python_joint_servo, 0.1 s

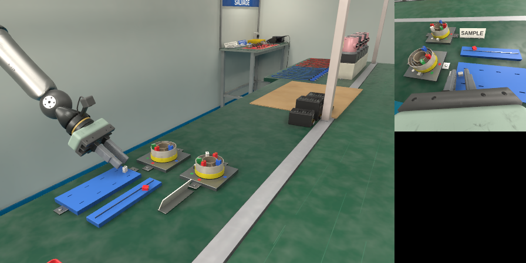R joints -34 43 -72 133 23 -5 35, 407 -332 40, 19 -78 -60, -97 -22 -2, 19. Torso joints 331. Base. Camera -23 -879 386, 76 53 -37, 57 -82 -1
arm.servo_j([-0.586, 0.743, -1.263, 2.321, 0.395, -0.083, 0.614])
arm.gripper.move(0.019)
torso.move(0.331)
base.move(0.000, 0.000, 0.000)

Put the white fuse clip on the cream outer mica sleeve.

arm.servo_j([-0.624, 0.742, -1.349, 2.264, 0.436, 0.087, 0.646])
